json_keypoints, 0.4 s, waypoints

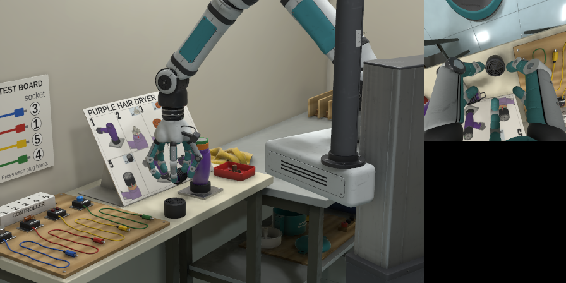R 518 242 124, 0 0 -100, 76 65 0, 75, tips 0 -45 146, 43 -14 146, 27 37 146, -27 37 146, -43 -14 147. Camera -1032 1162 706, 80 -54 -27, -56 -83 0
{"arm": {"points": [518.6, 242.5, 243.6, 482.3, 211.7, 123.7, 554.7, 273.2, 123.6], "thumb": [0.0, -45.4, 146.1], "index": [43.1, -13.6, 146.1], "middle": [26.7, 36.8, 146.3], "ring": [-27.1, 36.7, 146.1], "little": [-43.5, -14.3, 146.5]}}

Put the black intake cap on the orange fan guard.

{"arm": {"points": [518.0, 241.5, 176.8, 481.9, 211.3, 56.6, 554.2, 272.9, 57.0], "thumb": [0.0, -44.5, 146.1], "index": [42.2, -13.6, 146.0], "middle": [26.3, 35.8, 146.3], "ring": [-26.1, 35.7, 146.1], "little": [-42.5, -13.9, 146.5]}}
